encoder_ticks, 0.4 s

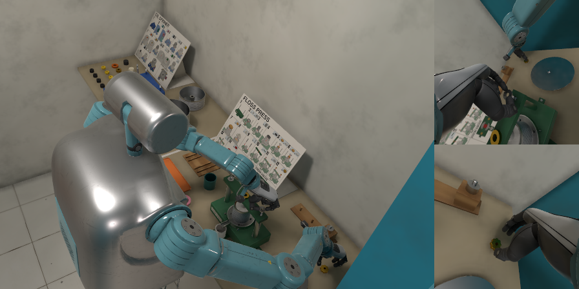R joints 62 32 -79 56 32 -50 72, 623 -327 53, 0 0 -100, 89 -45 0, 44, tips 15 17 124, 24 76 125, 7 77 125. L joints 63 3 -74 93 29 -81 51, 458 -105 210, 0 0 -100, -87 49 0, 9, tips 18 -29 107, 18 -63 109, 7 -44 68. Torso joints 364. Base. Camera -200 -653 1264, 45 58 -68, 84 -53 10
2749,2412,1146,2682,2417,1479,2863,44,15,17,124,24,76,125,7,77,125,2766,2078,1210,3110,2382,1127,2627,9,18,-29,107,18,-63,109,7,-44,68,364,0,0,2048

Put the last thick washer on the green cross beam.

2749,2412,1146,2682,2417,1479,2863,44,15,17,124,24,76,125,6,77,126,2756,2080,1204,3105,2372,1139,2628,5,17,-31,105,18,-58,107,7,-44,67,364,0,0,2048
